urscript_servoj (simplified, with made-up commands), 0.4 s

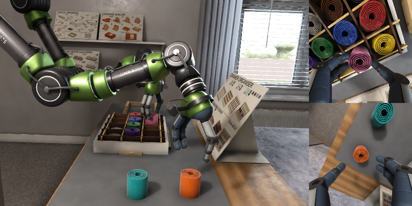R joints 6 38 73 -28 -82 -137, 718 -343 136, 0 0 -100, -60 80 0, 72, tips 0 -45 145, 12 44 147, -12 44 147. L joints -20 26 88 -39 -100 -117, 612 96 100, -1 0 -100, 58 82 -1, 48, tips 0 32 145, 12 -33 146, -12 -32 146. Torso joints 602. Base. Camera 607 -985 415, 1 97 -24, 100 0 4
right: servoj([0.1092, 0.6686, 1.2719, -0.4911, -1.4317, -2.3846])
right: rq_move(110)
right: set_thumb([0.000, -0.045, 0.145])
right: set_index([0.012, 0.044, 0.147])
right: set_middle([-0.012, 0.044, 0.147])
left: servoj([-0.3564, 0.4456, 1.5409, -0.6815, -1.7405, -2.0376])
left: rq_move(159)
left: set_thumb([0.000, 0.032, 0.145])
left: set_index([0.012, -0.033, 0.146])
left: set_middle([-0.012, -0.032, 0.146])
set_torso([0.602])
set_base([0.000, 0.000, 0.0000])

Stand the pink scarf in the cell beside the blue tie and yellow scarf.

right: set_index([0.012, 0.045, 0.147])
left: servoj([-0.3568, 0.4306, 1.5120, -0.6774, -1.7052, -2.0081])
left: rq_move(188)
left: set_thumb([0.000, 0.017, 0.141])
left: set_index([0.012, -0.019, 0.143])
left: set_middle([-0.012, -0.019, 0.144])
set_base([0.000, 0.000, 0.0002])
